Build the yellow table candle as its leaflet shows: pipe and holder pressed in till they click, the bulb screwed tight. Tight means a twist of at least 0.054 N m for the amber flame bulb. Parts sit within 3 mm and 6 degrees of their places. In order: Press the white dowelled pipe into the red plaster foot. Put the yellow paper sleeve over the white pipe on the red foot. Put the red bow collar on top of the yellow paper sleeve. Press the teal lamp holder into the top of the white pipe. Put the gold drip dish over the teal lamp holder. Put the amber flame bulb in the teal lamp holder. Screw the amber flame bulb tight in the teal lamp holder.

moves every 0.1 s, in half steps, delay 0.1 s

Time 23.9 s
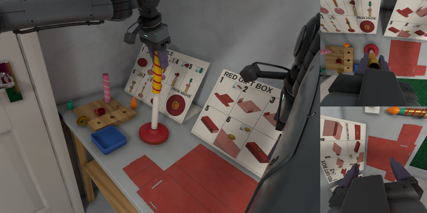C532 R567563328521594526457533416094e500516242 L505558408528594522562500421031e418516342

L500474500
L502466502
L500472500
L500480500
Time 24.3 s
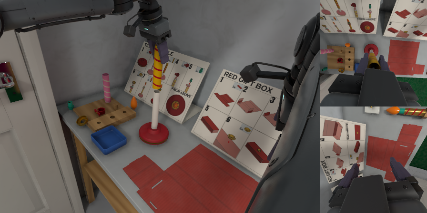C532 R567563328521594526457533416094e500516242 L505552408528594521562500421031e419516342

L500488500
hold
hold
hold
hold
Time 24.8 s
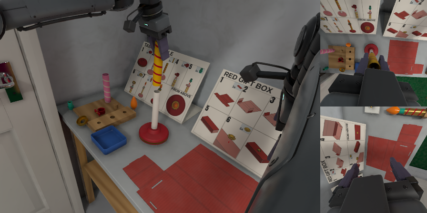C532 R566563328521594526457533416094e500516242 L505550408528594521562500421031e420516342

L500512500500500502500
L500522500
L500526500
L500526500
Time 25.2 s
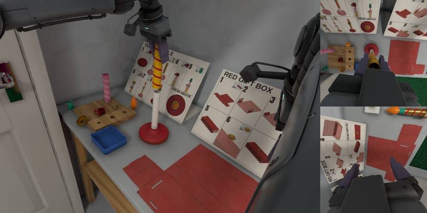C532 R567563328521594526457533416094e500516242 L505554408527594521562500421031e419516343

L500522500
L500516500
L500512500
L500510500
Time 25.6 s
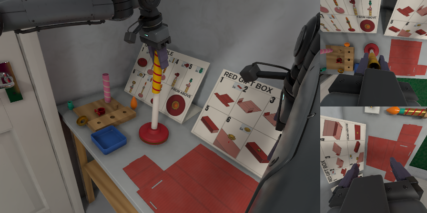C532 R567563328521594526457533416094e500516242 L505558408527594521562500421031e418516343

hold
hold
L498500496
L498490496
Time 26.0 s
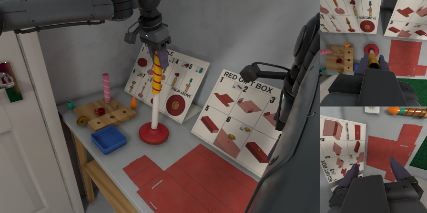C532 R567563328521594526457533416094e500516242 L505558408527594522562500421031e418516343

L500476500
L502468502
L500472500
L500480500
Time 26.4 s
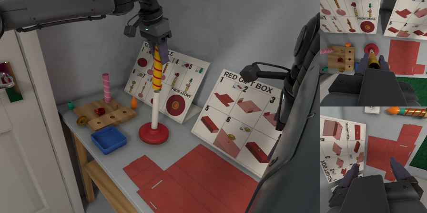C532 R567563328521594526457533416094e500516242 L505552408527594521562500421031e419516342

L500488500
hold
hold
hold
hold
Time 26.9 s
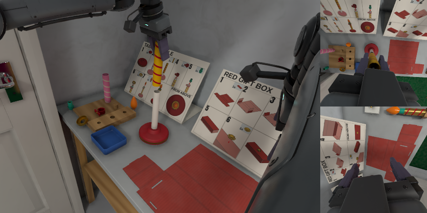C532 R567563328521594526457533416094e500516242 L505551408527594521562500421031e419516342

L500510502
L500522502500500498500
L498526500
L498526498
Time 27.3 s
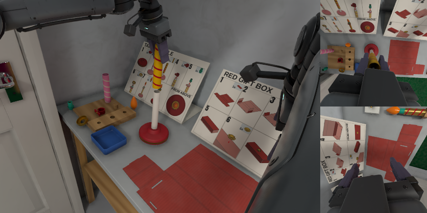C532 R567563328521594526457533416094e500516242 L505554408528594521562500421031e419516342

L500520500
L500514502
L500512500
L500510500
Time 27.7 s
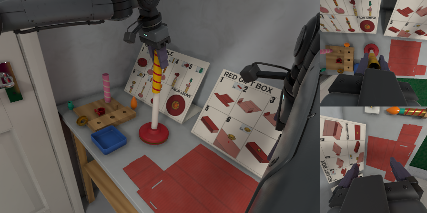C532 R567563328521594526457533416094e500516242 L505558408528594521562500421031e418516342

hold
hold
L498500498
L498490498
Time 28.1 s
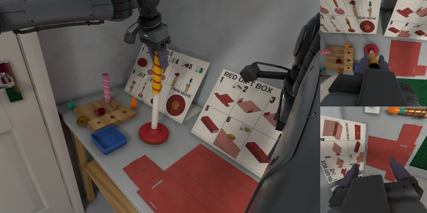C532 R567563328521594526457533416094e500516242 L505558408528594522562500421031e418516342

L500476500
L502466500
L500472500
L500480500
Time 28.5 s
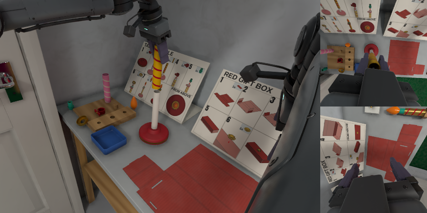C532 R567563328521594526457533416094e500516242 L505552408528594522562500421031e419516342

L500490500
hold
hold
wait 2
L506502504498500500500
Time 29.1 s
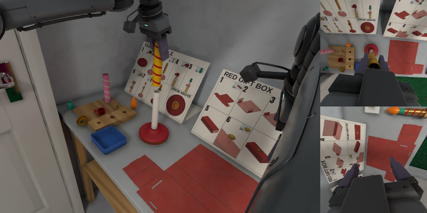C532 R567563328521594526457533416094e500516242 L505551408528594521562500421031e420516342

L509506507
L508510505498500500500
L502516502
L500522500
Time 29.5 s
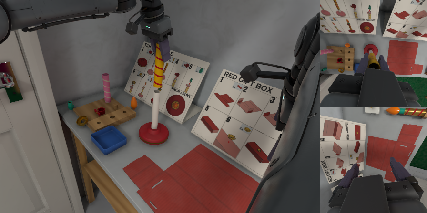C532 R567563328521594526457533416094e500516242 L506553409528594520562499421031e422516342

L500526500
L498520500
L500512500
L500508500
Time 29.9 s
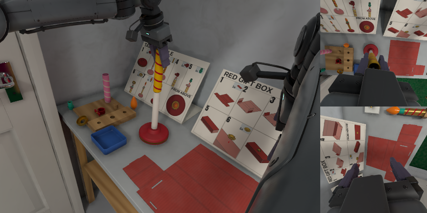C532 R567563328521594526457533416094e500516242 L506557409528594520562499421031e421516342

L500506500
L500506500
L500508500
hold
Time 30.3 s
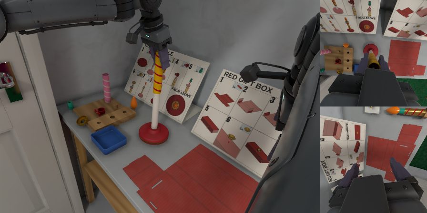C532 R567563328521594526457533416094e500516242 L506559409528594520562499421031e421516342

hold
hold
L500514500
L500530500
L500548500
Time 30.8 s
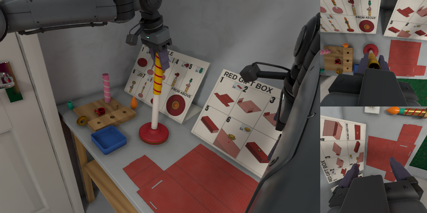C532 R567563328521594526457533416094e500516242 L506561409528594520562499421031e420516342

L500560500
L500566500
L500568500
L500570502
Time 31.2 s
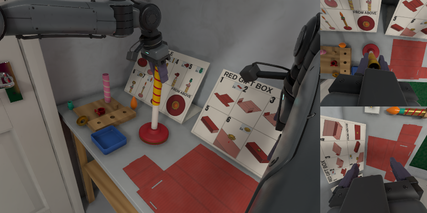C532 R566563328521594526457533416094e500516242 L506575409527594520562499421031e420516343

L500570502
L502570500
L502568500
L500558500
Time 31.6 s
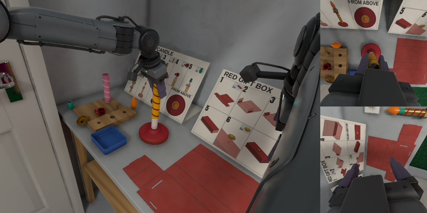C532 R566563328521594526457533416094e500516242 L506591409527594520562499421030e421516346

L502546500
L502532500
L502520500
L502510500
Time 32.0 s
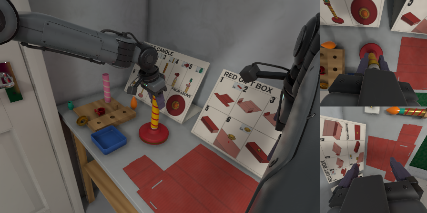C532 R566563328521594526457533416094e500516242 L506599409528594520562499421030e423516347

hold
hold
L502500500
hold
hold
hold
L500500500
hold
hold
hold
L502500500500500500518
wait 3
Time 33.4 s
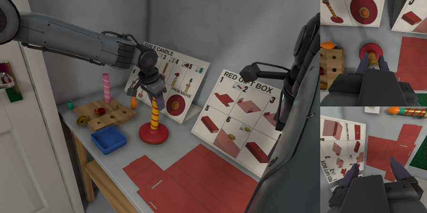C532 R566563328521594526457533416094e500516242 L506600409528594520562499421030e423516347

hold
hold
L498500500
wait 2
L500498500
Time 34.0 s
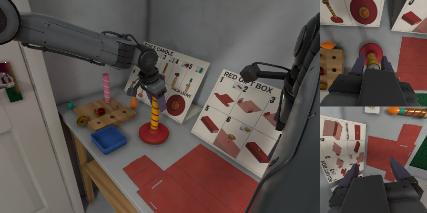C532 R567563328521594526457533416094e500516242 L506600409528594520562499421048e423516347

L500486500
L500468500
L500442502
L498420502
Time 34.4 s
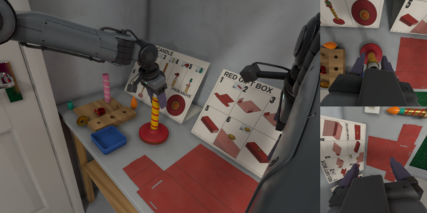C532 R567563328521594526457533416094e500516242 L506593409528594520562499421048e421516346

L485412507500498500500
L469418511500496502506
L444446521
L423476532500498500500
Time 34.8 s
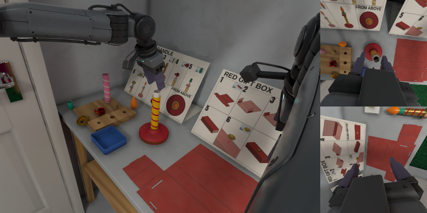C532 R567563328521594526457533416094e500516242 L499576412527594521563499422053e417516341

L409508535500498500500
L409528537500498500500
L411542537500496502500
L413550535
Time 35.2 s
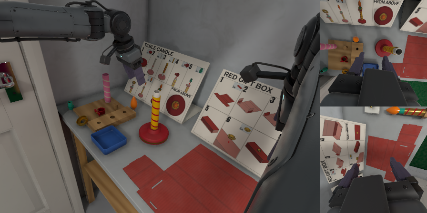C532 R566563328521594526457533416094e500516242 L482579419527594521564499423054e415516336

L415556533502498500500
L417560533502496500500
L419562531
L423564532500498500500
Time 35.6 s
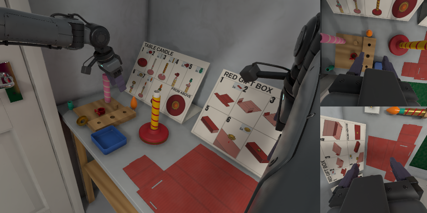C532 R566563328521594526457533416094e500516242 L463592426526594522566500425054e412516337

L425566530500496500500
L427568530
L436568527500498502500
L446564524500498502500
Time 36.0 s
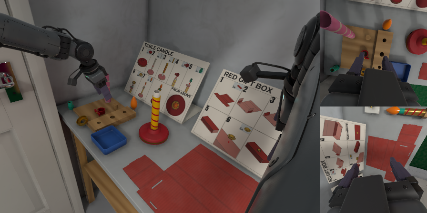C532 R566563328521594526457533416094e500516242 L445609434525594523568500426054e407515347

L465552513500498500500
L479536506502498500500
L490518503
hold
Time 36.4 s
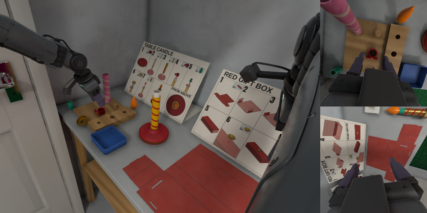C532 R567563327521594526457533416094e500516242 L439618436525594524569500427054e406514353

hold
hold
hold
hold
L504514502
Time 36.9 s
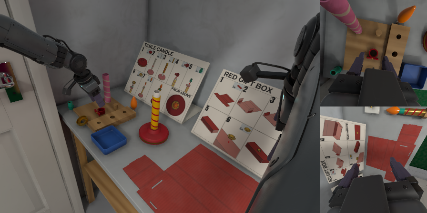C532 R567563328521594526457533416094e500516242 L440618436524594524569500427054e406514353

L508528505498500500500
L511540509
L513548513
L511542511
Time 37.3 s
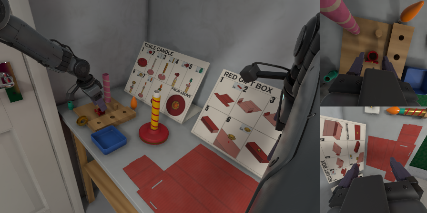C532 R566563328521594526457533416094e500516242 L441625437525594523569500427054e409514358

L507528509
L502514504
hold
hold
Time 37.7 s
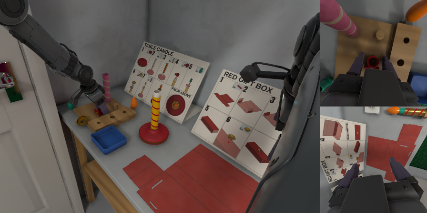C532 R567563328521594526457533416094e500516242 L443630439525594523569500427054e414512368

L500500498500500500469
hold
hold
hold
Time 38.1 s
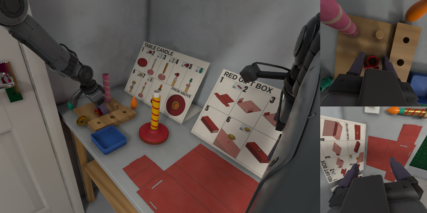C532 R567563328521594526457533416094e500516242 L443630438525594523569500427043e414512367

hold
hold
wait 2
L502486500
L504466500
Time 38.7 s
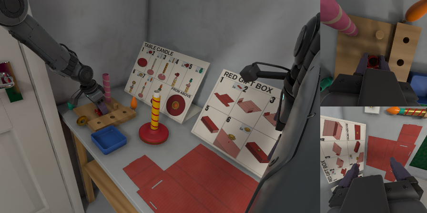C532 R567563328521594526457533416094e500516242 L443630438525594523569500427034e414512367

L510444495
L519426490500502500500e484514428
L536418481
L550416476500504500500
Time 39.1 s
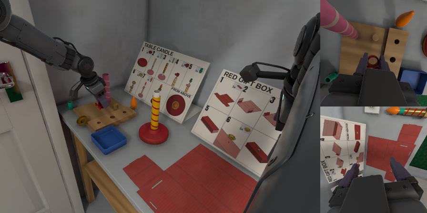C532 R566563328521594526457533416094e500516242 L446616437524594523568500427034e410515351

L558420473
L565424469500502498500
L569430466500504498500
L573434466500504500500
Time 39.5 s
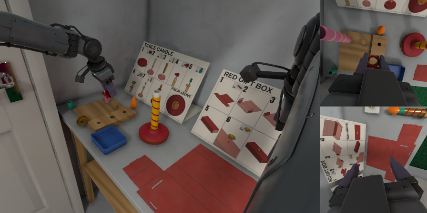C532 R566563328521594526457533416094e500516242 L457600431525594523567500425034e411516343

L575438466
L577440464500504500500
L579444462
L582448461498502500500
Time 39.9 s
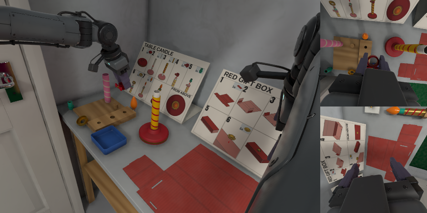C532 R567563328521594526457533416094e500516242 L476584422526594522564500423034e414516336

L584454459498504500500
L584458461
L581466463500502500500
L573478464500504500500
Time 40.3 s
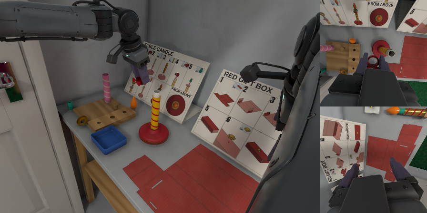C532 R567563328521594526457533416094e500516242 L494574414526594521563500422034e416516340

L556494473
L536504483
L517504491500500498500
hold
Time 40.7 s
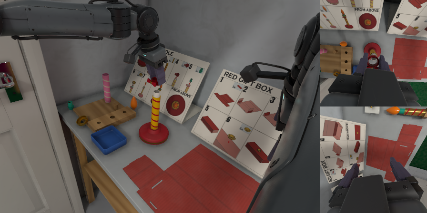C532 R567563328521594526457533416094e500516242 L505573409526594521562500421034e418516343

hold
hold
hold
L500512500500500502500
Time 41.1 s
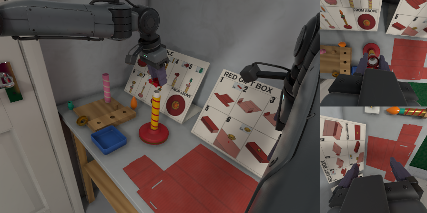C532 R567563328521594526457533416094e500516242 L505573408527594521562500421034e418516343

L500522502
L500526502
L500526500
L500522500
